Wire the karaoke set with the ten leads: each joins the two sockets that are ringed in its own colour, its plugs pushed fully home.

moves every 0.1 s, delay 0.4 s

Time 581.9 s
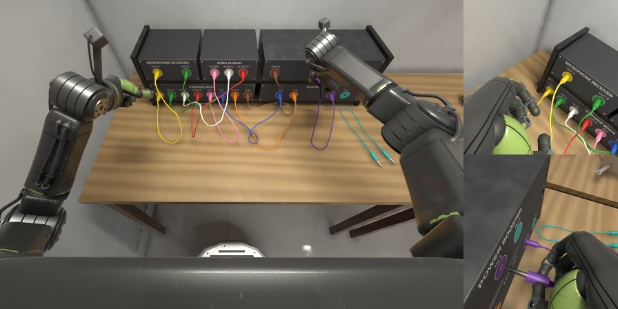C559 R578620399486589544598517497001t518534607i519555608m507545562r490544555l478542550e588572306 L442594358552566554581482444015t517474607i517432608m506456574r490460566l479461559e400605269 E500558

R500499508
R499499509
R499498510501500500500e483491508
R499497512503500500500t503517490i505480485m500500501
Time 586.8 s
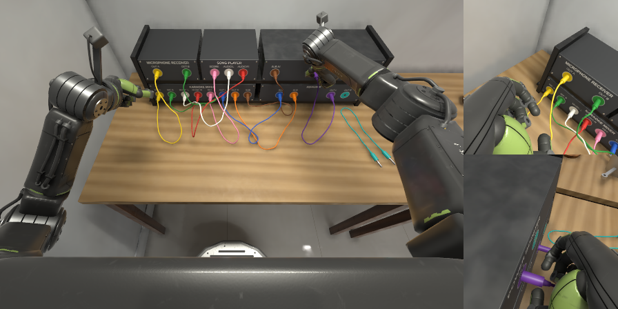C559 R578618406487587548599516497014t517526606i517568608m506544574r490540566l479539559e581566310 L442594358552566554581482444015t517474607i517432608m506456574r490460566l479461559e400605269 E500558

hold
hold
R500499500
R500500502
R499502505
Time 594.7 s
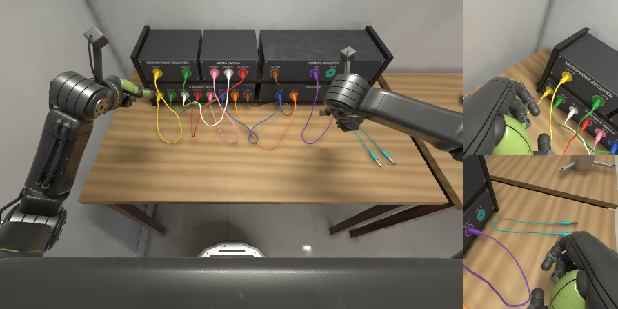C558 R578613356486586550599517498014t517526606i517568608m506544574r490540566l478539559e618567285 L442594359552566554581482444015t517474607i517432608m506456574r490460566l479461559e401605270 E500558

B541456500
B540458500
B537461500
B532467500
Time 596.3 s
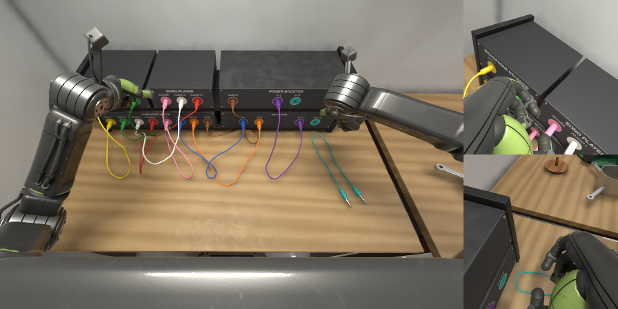C558 R578613356486586550599517498014t517526606i517568608m506544574r490540566l478539559e618567285 L442594358552566554581482444015t517474607i517432608m506456574r490460566l479461559e401605271 E500558

R500499499500501500500
R500501495500504500500
R501502490500509499500
R501504483500518498500e493498510
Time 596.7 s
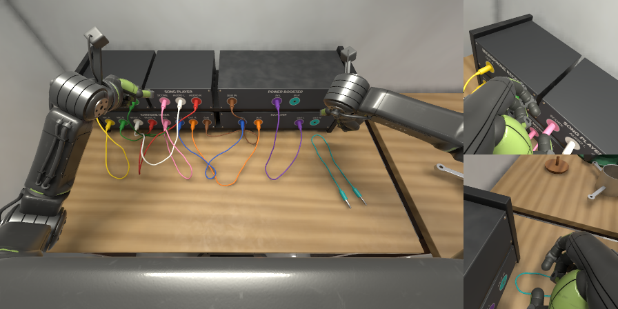C559 R578613356486586550599517498014t517526606i517568608m506544574r490540566l478539559e618567284 L442594358552566554581482444015t517474607i517432608m506456574r490460566l479461559e400605270 E500558

R501507477500525498500e490492515
R502508474500529498500e489490516
R504508473500531498500e488489516
R507507474500532498500e488484516
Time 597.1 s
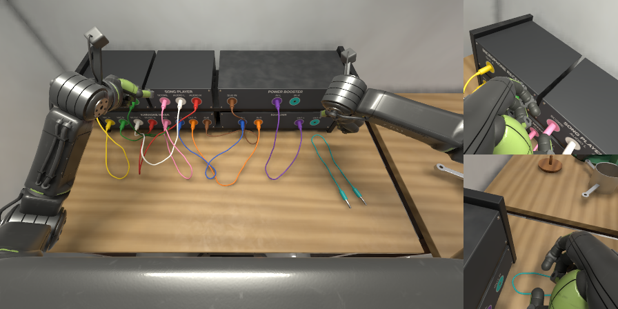C559 R578614354490586550598517491014t517526606i517568608m506544574r490540566l478539559e617567285 L442594358552566554581482444015t517474607i517432608m506456574r490460566l479461559e400605270 E500558

R510505476499532498500e492483512
R515503479498532498500e495483508
R520501481498532499500e498484504
R522499483499532499500e501482501
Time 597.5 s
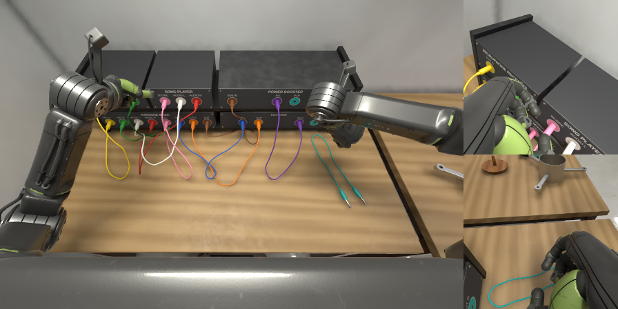C559 R580618343513586550587514452014t517526606i517568608m506544574r490540566l478539559e612564291 L442594358552566554581482444015t517474607i517432608m506456574r490460566l479461559e401605270 E500558

R523500483499532499500e502481500
R521503485498531499500e501485500
R518508486498531499500e499490502
R512515489498531499500e496500504
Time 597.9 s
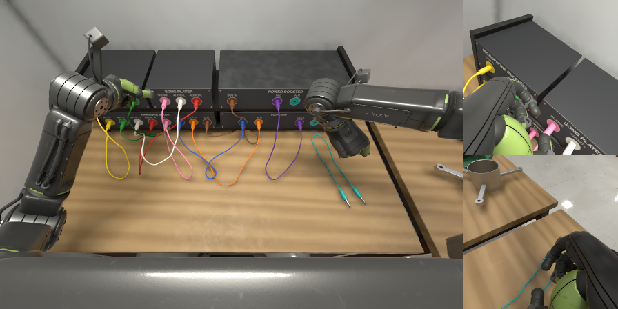C559 R586620335535586538559511420014t517526606i517568608m506544574r490540566l478539559e610556295 L442594358552566554581482444015t517474607i517432608m506456574r490460566l479461559e401605270 E500558

R508522491498531500500
R506525491498532500500
R506525492498532500500
R506526492499531501500
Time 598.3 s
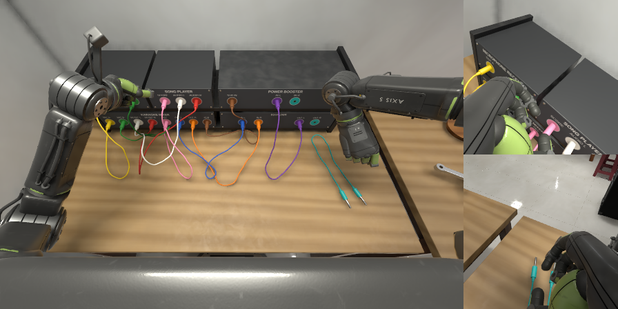C559 R596621327549586515516509402014t517526606i517568608m506544574r490540566l478539559e611549295 L442594358552566554581482444015t517474607i517432608m506456574r490460566l479461559e400605270 E500558

R506527492499530501500
R506527491499531501500
R506526492499531501500
R506525492499529501500
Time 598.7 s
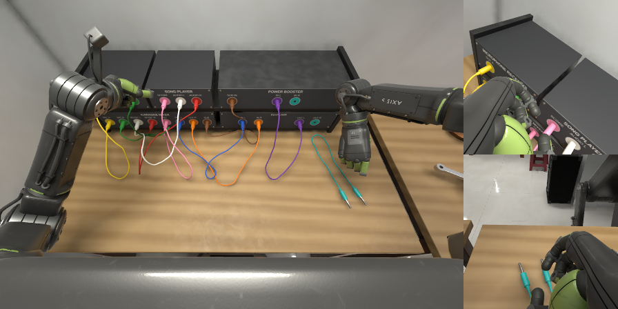C559 R600633322550585484462505408014t517526606i517568608m506544574r490540566l478539559e610556295 L442594358552566554581482444015t517474607i517432608m506456574r490460566l479461559e400605270 E500558

R505523493499527501500
R504517494499520501500
R502510496500512500500
R500504498501506500500
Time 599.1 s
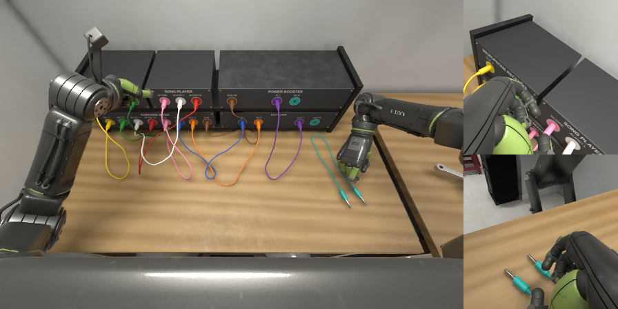C559 R603645318535585461423502436014t517526606i517568608m506544574r490540566l478539559e610566293 L442594358552566554581482444015t517474607i517432608m506456574r490460566l479461559e400605270 E500558

hold
R500498499
hold
hold
